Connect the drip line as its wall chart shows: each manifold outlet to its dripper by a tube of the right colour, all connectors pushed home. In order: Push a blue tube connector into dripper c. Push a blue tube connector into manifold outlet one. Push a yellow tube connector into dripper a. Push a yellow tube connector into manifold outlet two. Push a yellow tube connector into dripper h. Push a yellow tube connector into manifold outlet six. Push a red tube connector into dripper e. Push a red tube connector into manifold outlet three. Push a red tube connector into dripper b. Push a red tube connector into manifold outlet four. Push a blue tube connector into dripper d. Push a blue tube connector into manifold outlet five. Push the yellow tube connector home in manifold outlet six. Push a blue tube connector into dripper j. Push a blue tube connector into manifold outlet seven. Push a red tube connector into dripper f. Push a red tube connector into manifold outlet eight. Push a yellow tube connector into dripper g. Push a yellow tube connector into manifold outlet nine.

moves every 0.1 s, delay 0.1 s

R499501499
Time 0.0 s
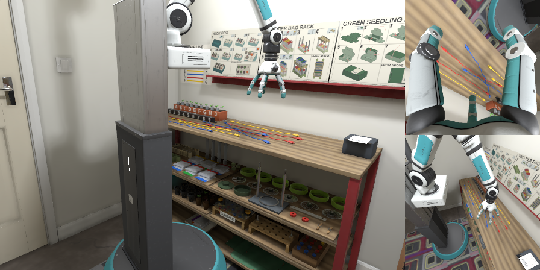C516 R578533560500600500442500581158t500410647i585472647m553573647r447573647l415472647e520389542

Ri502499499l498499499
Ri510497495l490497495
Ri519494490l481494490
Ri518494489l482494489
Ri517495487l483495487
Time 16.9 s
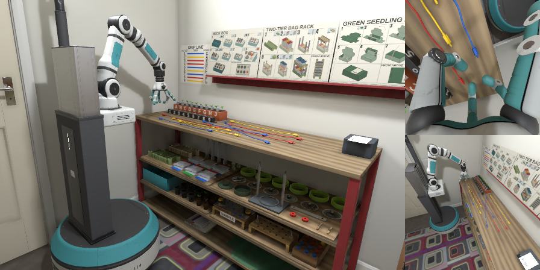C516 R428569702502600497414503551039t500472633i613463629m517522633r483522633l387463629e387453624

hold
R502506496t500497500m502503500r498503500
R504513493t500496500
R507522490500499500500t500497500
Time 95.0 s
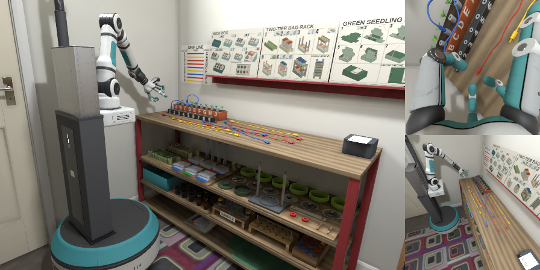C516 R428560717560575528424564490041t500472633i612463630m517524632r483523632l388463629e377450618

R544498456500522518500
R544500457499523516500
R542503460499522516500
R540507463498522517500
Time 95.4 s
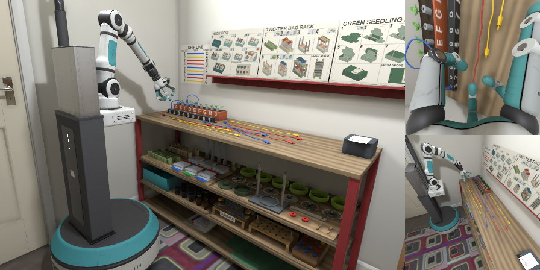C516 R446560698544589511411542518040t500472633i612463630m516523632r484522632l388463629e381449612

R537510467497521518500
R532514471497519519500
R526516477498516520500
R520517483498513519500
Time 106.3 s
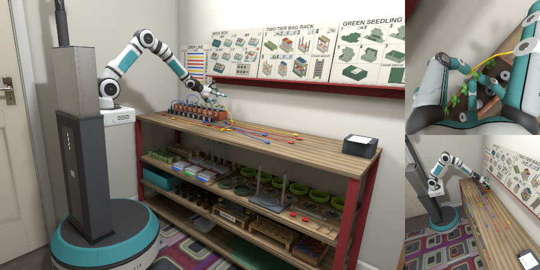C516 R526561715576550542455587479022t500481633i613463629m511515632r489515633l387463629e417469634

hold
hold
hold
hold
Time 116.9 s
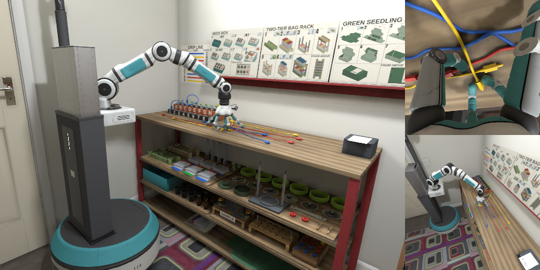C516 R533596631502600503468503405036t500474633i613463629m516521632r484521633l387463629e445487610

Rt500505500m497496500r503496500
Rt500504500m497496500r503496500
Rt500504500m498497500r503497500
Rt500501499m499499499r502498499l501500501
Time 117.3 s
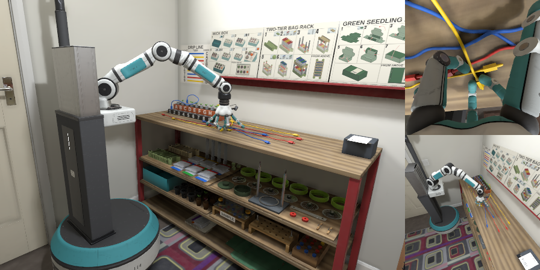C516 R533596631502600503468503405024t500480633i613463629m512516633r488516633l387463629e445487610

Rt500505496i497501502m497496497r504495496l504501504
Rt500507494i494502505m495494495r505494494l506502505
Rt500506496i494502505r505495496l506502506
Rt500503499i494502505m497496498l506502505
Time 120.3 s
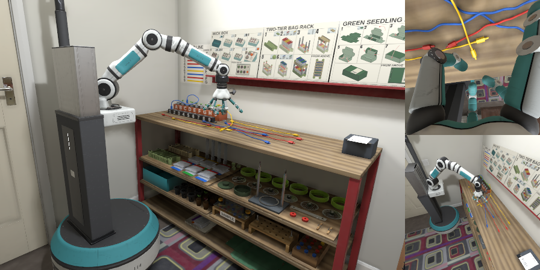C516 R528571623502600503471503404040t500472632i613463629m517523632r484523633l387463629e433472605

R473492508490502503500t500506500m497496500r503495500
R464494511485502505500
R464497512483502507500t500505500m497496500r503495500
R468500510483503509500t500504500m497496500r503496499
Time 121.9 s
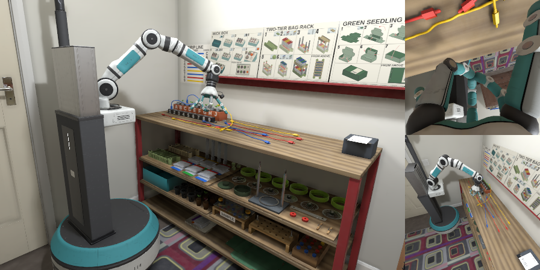C516 R507571631483594469465465413000t500494634i613463629m507507635r494506636l387463629e432473617

R505530513501513499500t500504497i494502505m496497496r504496496l504502504
R505532513501514499500i494502505l505502504
R504530511500512500500i494502505r504497498l504501503
R504527508500509500500t500503498i495502504l503501502
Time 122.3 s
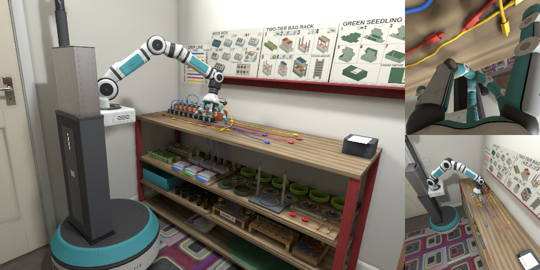C516 R509583637478594473448465422000t500494633i607465634m507506634r494505635l392465634e439482620

R503523504501505499500i496502503r504497497l505501504
R502519501501502499500i497501502l505502504
R501514499t500502498
R501511498t500506495m494495494r506495494l501500501
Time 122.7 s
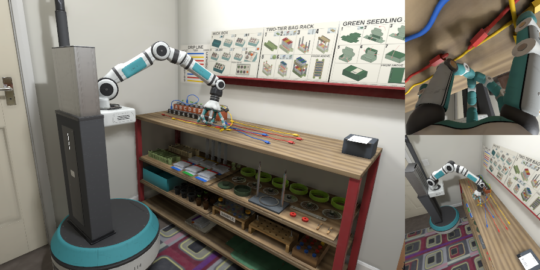C516 R510592639477594475443466425000t500494633i603467637m507506634r494505635l397467637e441486621

R500510498t500512489i498499502m491490489r510490489l502500501
Rt500516485i494500503m488487485r512486485l503501502
R500507497i493500504m489488486l504501503
Ri493499504l507502504
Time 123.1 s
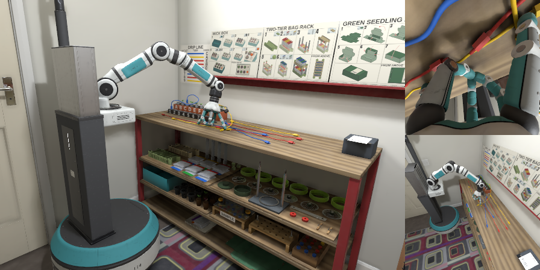C516 R510593639480594474442467425000t500495632i604469637m506504633r495504634l397467638e441486622

Ri493499504l507501504
hold
Rl507501504
R498506497
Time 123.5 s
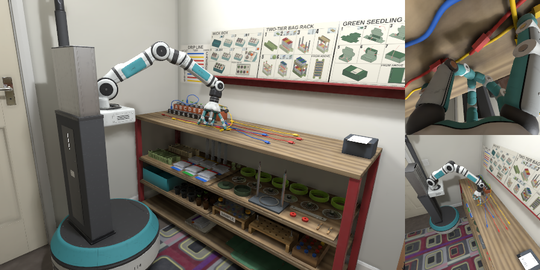C516 R510593639480595474442468425000t500495632i603470637m506504633r495504634l398468638e441486622

R494506499i493499504
R491504501
R490500502i493499504l507502504
R492492500502500501500l506503504
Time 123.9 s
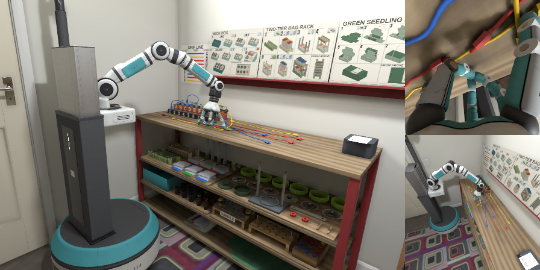C516 R509593640479595475442467425000t500495632i605469636m506504633r495504634l402468640e440484622

R500482496505499498500l507503504
R511472490509498494500t500513487i497500502m490491488r510489488l503501502
R521467484512498491500t500500495i505498497m498501495r502500495l493498496
R527467480513498489500t500486499i512496491m508515502r495510497l485495490
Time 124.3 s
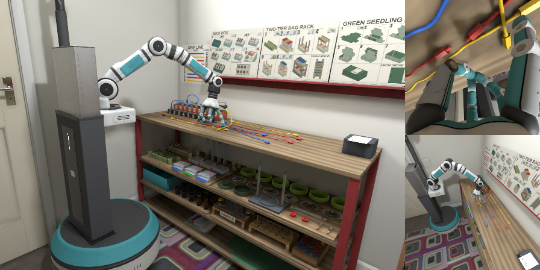C516 R511584638486598484442478422000t500495632i599468640m506504633r495504634l407470644e435476616

R530471480512499489500t500482501i513496490m509517501r488520503l485495490
R527478482510499491500t500481503m508514501r490516502l488496491
R520486486508499494500m505508500r493510501l492497493
R512493491505499497500
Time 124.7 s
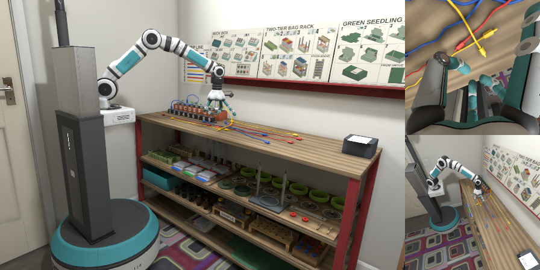C516 R523572630501600500441500419034t500475633i612464630m515520633r485521634l390464632e432471608

R505498495t500498500m501502500
hold
hold
hold
R502509500500496500500
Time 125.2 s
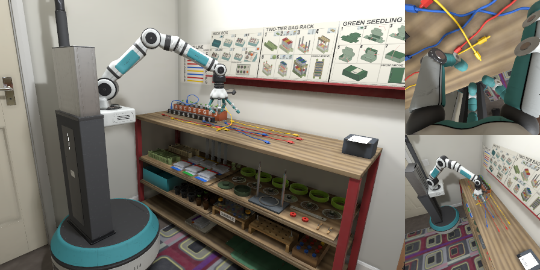C516 R525571629502600503442503419040t500472633i613464629m516523633r484523633l389464631e432471607

R503518500500491500500
R505530501500487499500
R507536501500484499500
R505533501500485500500
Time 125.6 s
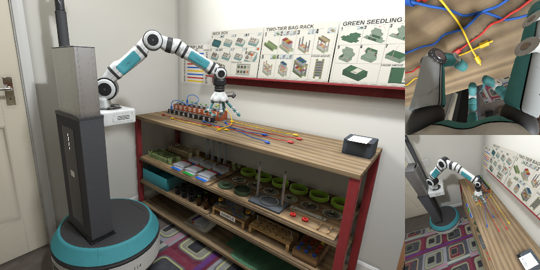C516 R526578630503600503452504412040t500472633i613464629m516523633r484523633l389464631e435474608

R504523500500489500500
R502512500
hold
hold
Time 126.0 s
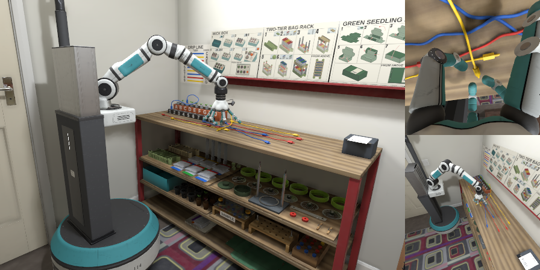C516 R528588630502600503467503406040t500472633i613464629m516523633r484523633l389464631e439479609

R500501498500499500500
hold
hold
R502504501500502500500
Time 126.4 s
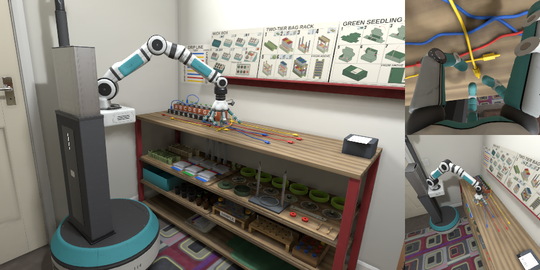C516 R528588630502600503468503405040t500472633i613464629m516523633r484523633l389464631e439479609

R504507503500504500500
R505512504501505500500
R505515504501504500500
R503515502500503500500
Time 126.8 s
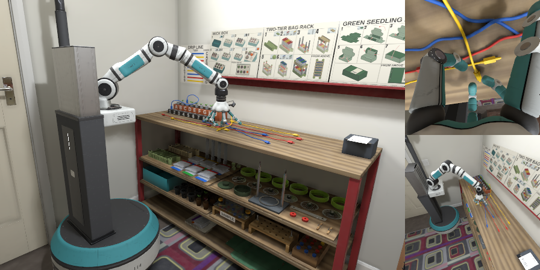C516 R529592632502600503463504407040t500472633i613464629m516523633r484523633l389464631e442482610

R502511500
R501507499
hold
hold
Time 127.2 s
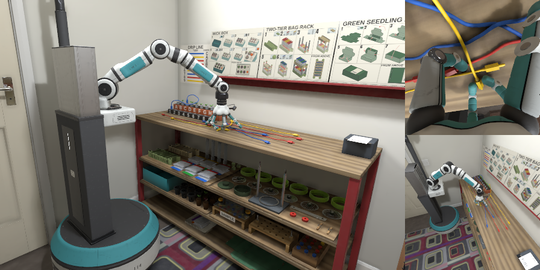C516 R530596632502600503461503408040t500472633i613464629m516523633r484523633l389464631e443484611

Rt500502500m499498500r501498500
Rt500506500m497496500r503495500
Rm497496500
Rt500505500m497496500r503496500
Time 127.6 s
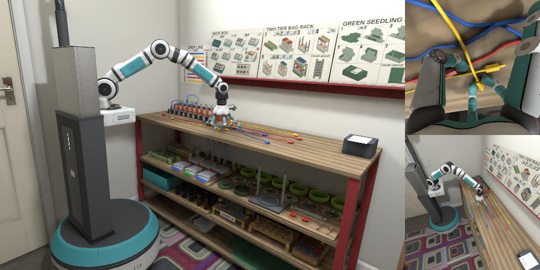C516 R530596632502600503461503408033t500476633i613464629m515520633r485520633l389464631e443484611

Rt500504500m497496500r503496500
Rt500504500m497496500r503496500
Rt500503498i499500501m498497498r503497498l499500499
Rt500501500i500499500m499499500r501499500
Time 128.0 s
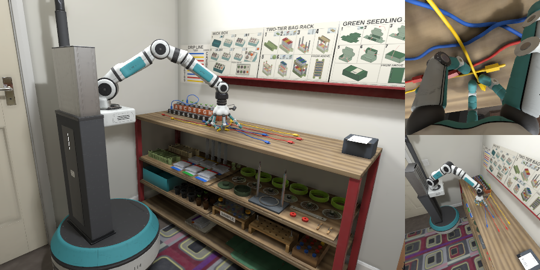C516 R530596632502600503461503408022t500481633i613464629m511516633r489515633l389464631e443484611

Rt500502499i499500500m499498499r501498499
R500501499t500504497i497501502m497496497r503496497l501500500
Rt500501500i500500499m500499500r501499500l498499498
R500501498t500499502i502500498r499501501l496499496
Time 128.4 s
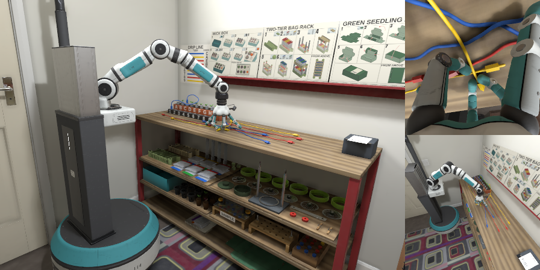C516 R530596632502600503461503408015t500485630i608465633m509513631r491513631l392465633e443484611

Ri505499495l497499497
R500497499l496499496
R500493499t500499500
R500486499l496499496
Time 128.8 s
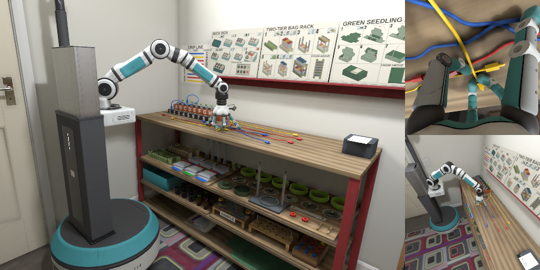C516 R530595632502600503461503408019t500483633i608465634m510514632r490514632l391465632e442483610

R500480498
R500476499
R500476499
R501482499
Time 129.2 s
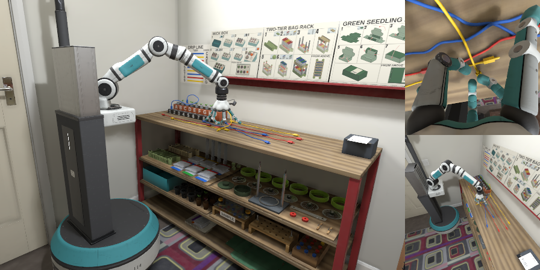C516 R529586632502600503461503408019t500482633i608465633m510514632r489514632l390465632e439479610

R501489499
R501495499
hold
hold
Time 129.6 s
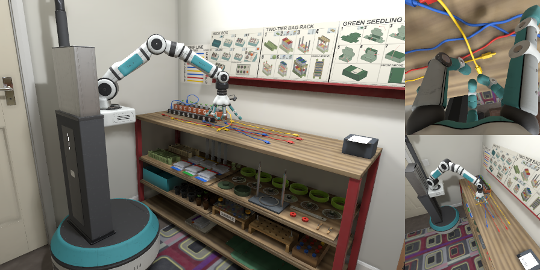C516 R530581632502600503461503408019t500482633i608465633m510514632r489514632l390465632e438478610

hold
R497496495500499500500t500496500m502504500r498503500
R494489491500498500500t500493500m504506500r496506500
R492483487501497500500t500491500m506508500r495508500
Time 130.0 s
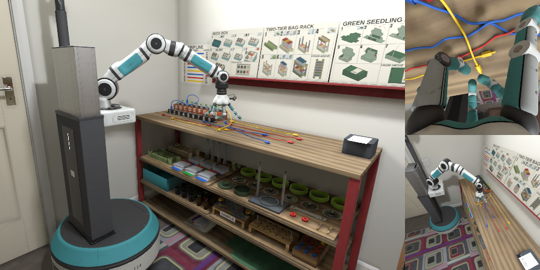C516 R529579631502600502462503408023t500480633i608465633m511516632r488515632l390465632e438477609

R490481485501496500500m504506501
R491484486500496500500
R493489488500497501500
R496495493
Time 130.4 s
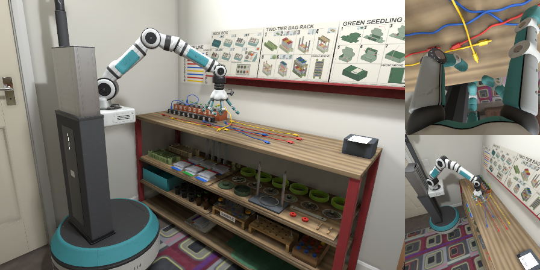C516 R524571625502600503467504406039t500472633i608465633m516522633r484522632l390465632e432470606

hold
hold
hold
R502508500
R503518502
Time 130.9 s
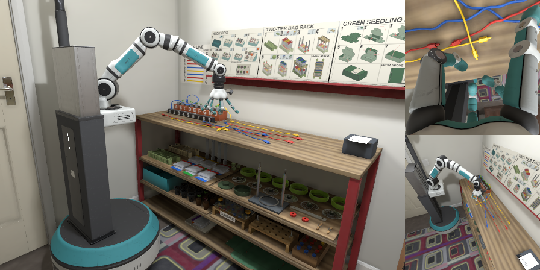C516 R524572625502600503467504406039t500472633i608465633m516522633r484523632l390465632e432471606

R505530504500499500500
R506537505
R505533505500499500500
R504522503
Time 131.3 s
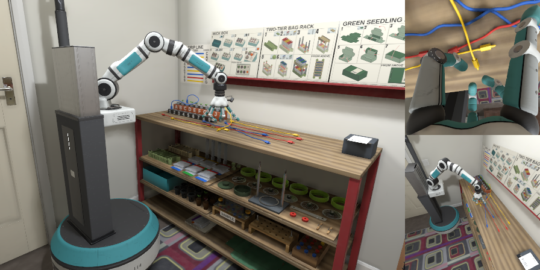C516 R526586628501600503469503405039t500472633i608465633m516522633r484523632l390465632e438477608

R502511500
R501504499500500499500
hold
hold
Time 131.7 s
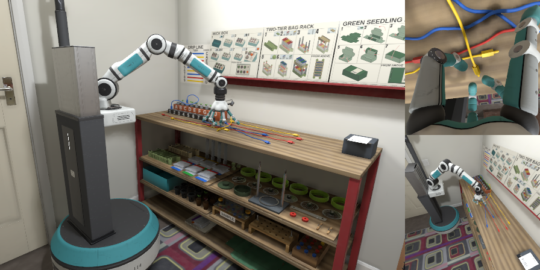C516 R527588628502600503469503405039t500472633i608465633m516522633r484523632l390465632e439478608

R502504501
R503508503500501500500
R504514505
R505517505500501500500
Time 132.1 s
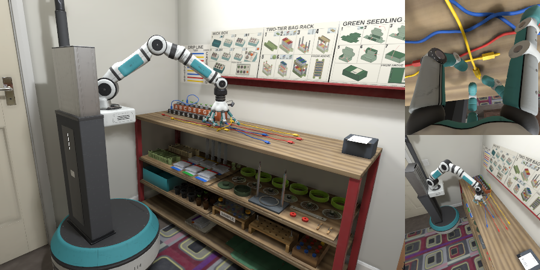C516 R528591630502600503468503405039t500472633i608465633m516522633r484523632l390465632e440480609

R504516503
R502513501
R501508500
R500505500
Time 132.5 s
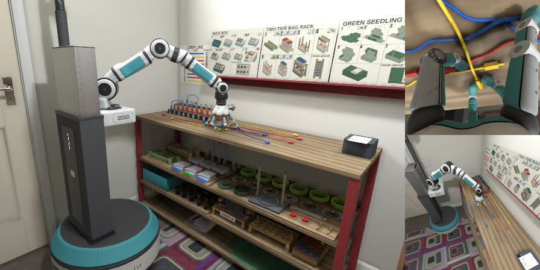C516 R529596631502600503467503406039t500472632i608465633m516522633r484523632l390465632e443483610

hold
hold
Rt500502500m499498500r501499500
Rt500505500m497496500r503496500
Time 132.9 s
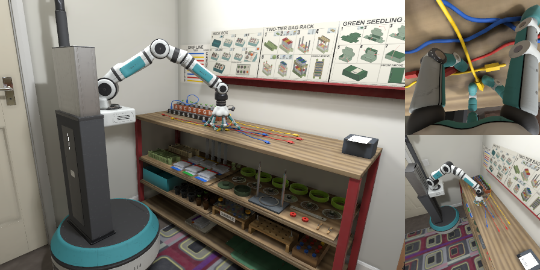C516 R529597631502600503467503406038t500473632i608465633m516522633r484522632l390465632e443483610

Rm497496500
R500501498t500504501m497496500r503496500
Rt500504501m500500499r503496500
Rt500504500m500501499r503496500
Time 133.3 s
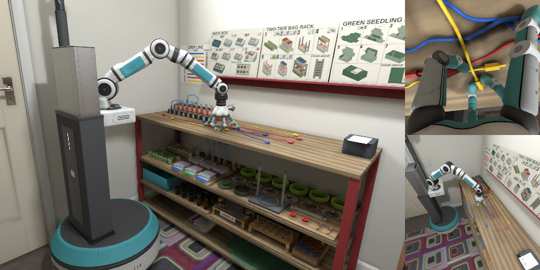C516 R529597631502600503467503406029t500479633i609465633m514518633r486518633l390465632e443483610

Rt500501499m498498499r502499499l497499497
Rt500502498i503499497m496495498r502498498l498499498
Rt500502498i502499498r502498498l499500499
Ri501499499m496496498l500499500
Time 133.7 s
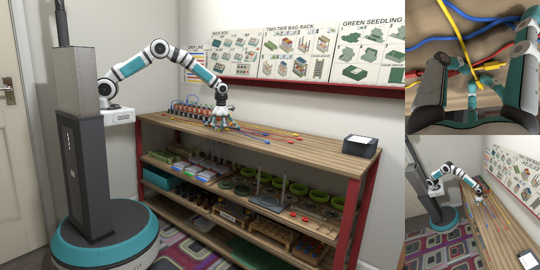C516 R529597631502600503467503406025t500481631i608465633m514517632r487516632l391465633e443483610

Rt500502499i500499500r503498499l501500500
Rt500503499i499500500m496496498r503498499l501500501
Ri499500501m495496497r504498498l501501501
Rt500503499i498501502m495496497r504498498l505502504
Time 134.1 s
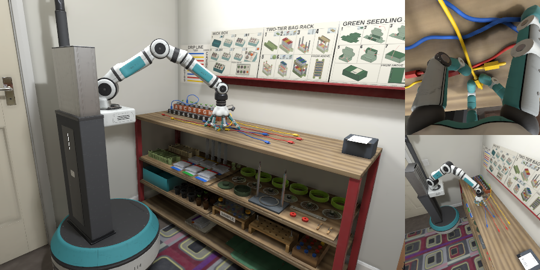C516 R529597631502600503467503406021t500483630i608465634m513515632r487513632l392465634e443483610

Rt500504498i495502504m494496496r505498497l503501503
Ri496501503m494495496r505497497l504501503
Rt500504498i496501503r506497497l505501503
Rt500502499i494502504r505498498l505502504
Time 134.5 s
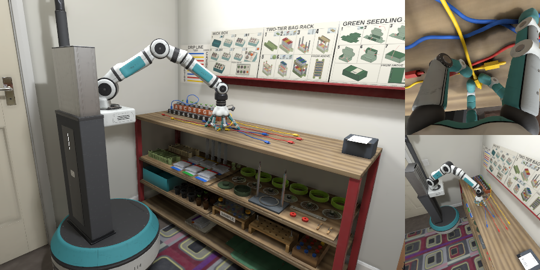C516 R529597631502600503467503406016t500486629i606466636m513513632r488511630l397466638e443483610

Rt500495504i508497492m497501500r502503502l494498495
R500499499t500494505i511496490r502504503l492498493
R500494499t500494505i511496490m496502500r502505503l493498494
R500486499t500496503i503499497m495501499r503505502l496499496
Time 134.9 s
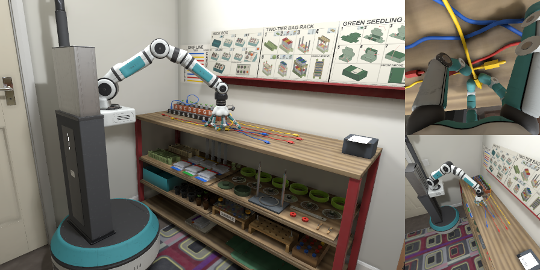C516 R529595631502600503467503406022t500482633i615463627m513515634r488513633l394466635e442483610

R500479498i499501501l496499496
R501475498i498501502m494499498r504503500l496499496
R501476499
R501482499t500501500m494498497r505502499
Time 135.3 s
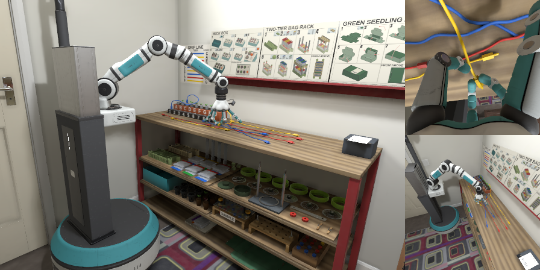C516 R529585631502600503467503406025t500480635i613463628m512517635r487516634l394466635e439479609

R500489499t500501499m494497496r506501498
R500495499t500502499m493496496
R500498499t500502498m493496495
Rm492495495r507500497
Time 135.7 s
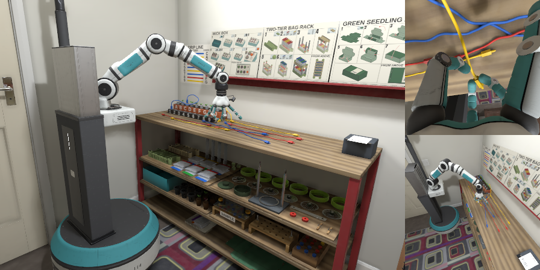C516 R529582631502600503467503406024t500481634i613463629m512517635r487516634l394466635e438477609

Rt500502498
Rm492495494r508499496
Rm491495494
Rt500502499
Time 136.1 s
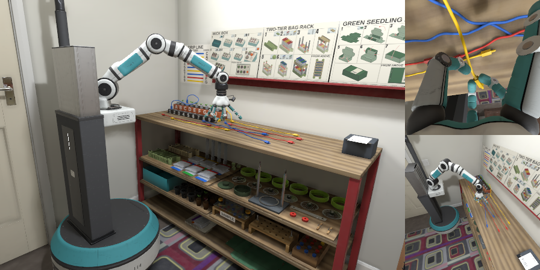C516 R529582631502600503467503406023t500482633i613463629m513516634r487515633l394466635e438477609

Rm491495493r509499496
R500496498501501500500m490494493
R498490498501501499500r510499496
R496481497501500498500t500502499m489494493
